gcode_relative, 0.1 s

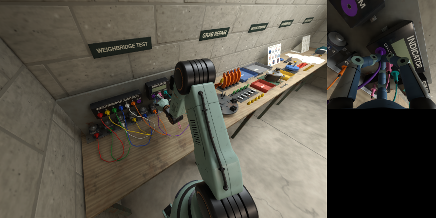R 627 -128 1057, 100 -1 -9, 4 -87 49, 2, tips 0 -9 144, 4 3 143, -10 8 146. Base. Camera 35 167 1567, 62 -38 -69, -52 -85 0

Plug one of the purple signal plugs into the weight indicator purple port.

G91 G1 X1.0 Y0.0 Z0.3 A0.0 B0.0 C0.0 S0.0
